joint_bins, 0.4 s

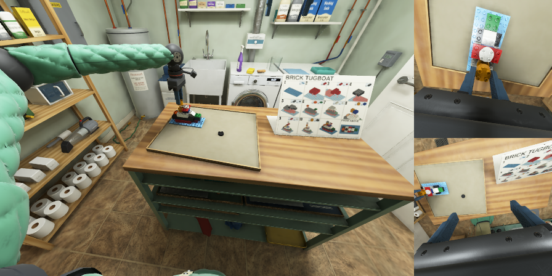R joints 130 36 -101 82 -60 107 -133, 787 -208 488, 0 0 -100, 0 -100 0, 110. L joints 108 42 -103 96 102 -87 -46, 822 206 140, 0 0 -100, -99 15 0, 30. Torso joints 562. Camera 148 7 470, 75 6 -65, 8 -100 0

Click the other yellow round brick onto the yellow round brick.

128 128 128 128 128 128 128 255 125 128 128 129 126 130 131 3 128
